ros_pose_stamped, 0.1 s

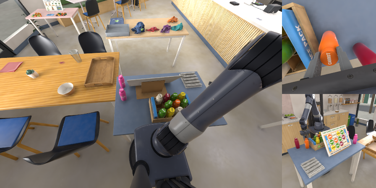R 274 -334 980, -1 0 -100, -2 -100 0, 35. Base. Head -6 57. Camera 10 145 1602, 54 -6 -84, -11 -99 0
pose: {position: {x: 0.2735, y: -0.3342, z: 0.9802}, orientation: {x: 1.000, y: -0.012, z: -0.004, w: 0.000}}
gripper: {position: 0.0352}
base: {forward: 0.0000, left: 0.0000, turn_left: 0.000}
head: {pan: -0.108, tilt: 0.999}

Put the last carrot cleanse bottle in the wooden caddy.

pose: {position: {x: 0.2736, y: -0.3344, z: 0.9846}, orientation: {x: 1.000, y: -0.012, z: -0.004, w: 0.001}}
gripper: {position: 0.0013}
base: {forward: 0.0000, left: -0.0001, turn_left: 0.000}
head: {pan: -0.109, tilt: 0.998}
